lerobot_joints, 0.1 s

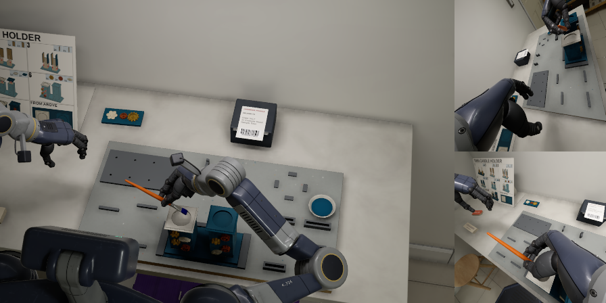R joints 42 76 -59 109 88 -84 67, 412 -30 216, -37 56 -74, 93 24 -29, 3, tips 15 37 124, 24 55 126, 6 55 125, -10 42 57, -20 38 53. L joints 56 78 -49 92 92 -96 -22, 484 242 221, 1 0 -100, -58 82 0, 60, tips 14 -9 124, 24 -84 125, 6 -84 125, -10 -40 66, -21 -39 60. Torso joints 488. Base. Camera -415 -357 1621, 57 12 -81, 18 -98 -2
{"right_j1.pos": 41.9, "right_j2.pos": 76.0, "right_j3.pos": -58.7, "right_j4.pos": 109.4, "right_j5.pos": 88.4, "right_j6.pos": -83.5, "right_j7.pos": 67.3, "right_grip.pos": 3, "right_thumb_x.pos": 15.5, "right_thumb_y.pos": 37.3, "right_thumb_z.pos": 123.9, "right_index_x.pos": 24.4, "right_index_y.pos": 55.1, "right_index_z.pos": 126.4, "right_middle_x.pos": 6.2, "right_middle_y.pos": 54.6, "right_middle_z.pos": 124.6, "right_ring_x.pos": -10.3, "right_ring_y.pos": 41.8, "right_ring_z.pos": 57.1, "right_little_x.pos": -20.4, "right_little_y.pos": 38.0, "right_little_z.pos": 53.5, "left_j1.pos": 55.8, "left_j2.pos": 77.9, "left_j3.pos": -49.3, "left_j4.pos": 91.7, "left_j5.pos": 92.2, "left_j6.pos": -95.9, "left_j7.pos": -22.0, "left_grip.pos": 63, "left_thumb_x.pos": 14.5, "left_thumb_y.pos": -9.3, "left_thumb_z.pos": 124.0, "left_index_x.pos": 23.7, "left_index_y.pos": -84.3, "left_index_z.pos": 125.4, "left_middle_x.pos": 6.5, "left_middle_y.pos": -84.4, "left_middle_z.pos": 125.2, "left_ring_x.pos": -10.1, "left_ring_y.pos": -40.0, "left_ring_z.pos": 65.8, "left_little_x.pos": -21.0, "left_little_y.pos": -38.9, "left_little_z.pos": 59.7, "t1.pos": 487.7, "forward.pos": 0.0, "left.pos": 0.0, "turn_left.pos": 0.0}

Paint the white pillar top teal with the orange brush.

{"right_j1.pos": 42.6, "right_j2.pos": 75.1, "right_j3.pos": -61.0, "right_j4.pos": 113.2, "right_j5.pos": 87.0, "right_j6.pos": -81.8, "right_j7.pos": 70.0, "right_grip.pos": 0, "right_thumb_x.pos": 21.2, "right_thumb_y.pos": 78.0, "right_thumb_z.pos": 99.9, "right_index_x.pos": 18.8, "right_index_y.pos": 33.5, "right_index_z.pos": 116.2, "right_middle_x.pos": 5.2, "right_middle_y.pos": 36.7, "right_middle_z.pos": 114.2, "right_ring_x.pos": -10.6, "right_ring_y.pos": 42.0, "right_ring_z.pos": 56.4, "right_little_x.pos": -19.5, "right_little_y.pos": 37.9, "right_little_z.pos": 54.0, "left_j1.pos": 55.8, "left_j2.pos": 78.0, "left_j3.pos": -49.2, "left_j4.pos": 91.6, "left_j5.pos": 92.3, "left_j6.pos": -96.0, "left_j7.pos": -22.0, "left_grip.pos": 62, "left_thumb_x.pos": 14.5, "left_thumb_y.pos": -8.8, "left_thumb_z.pos": 124.5, "left_index_x.pos": 24.0, "left_index_y.pos": -84.2, "left_index_z.pos": 125.3, "left_middle_x.pos": 6.5, "left_middle_y.pos": -84.5, "left_middle_z.pos": 125.2, "left_ring_x.pos": -10.2, "left_ring_y.pos": -40.6, "left_ring_z.pos": 65.0, "left_little_x.pos": -20.7, "left_little_y.pos": -38.8, "left_little_z.pos": 59.7, "t1.pos": 487.1, "forward.pos": -0.1, "left.pos": 0.0, "turn_left.pos": 0.0}
